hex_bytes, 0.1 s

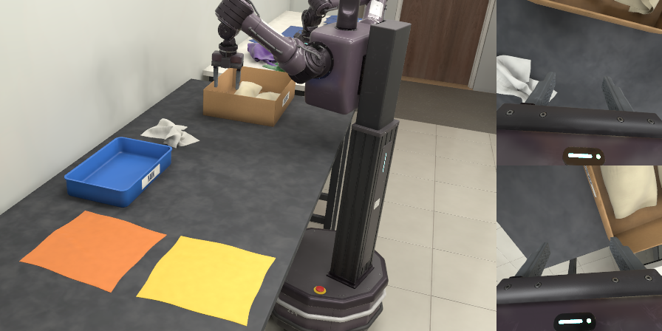R 286 673 2272, 0 100 0, -81 0 58, 90. L -42 669 1974, 0 100 0, 99 0 -17, 70. Base. Camera 845, 3 45 89, 100 -6 0

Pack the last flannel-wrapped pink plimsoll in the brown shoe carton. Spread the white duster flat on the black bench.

7F97FA8008008008002DE80C8037FE8008008005D4788957898
